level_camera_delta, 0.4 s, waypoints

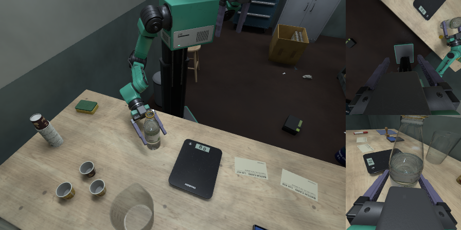R -67 604 422, 52 37 -77, -83 1 -55, 80. L 204 269 654, 0 100 0, -92 0 -40, 80. Camera 681, 1 74 67, 100 -1 0

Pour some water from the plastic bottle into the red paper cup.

R500500500500500500493 L500500500500500500500
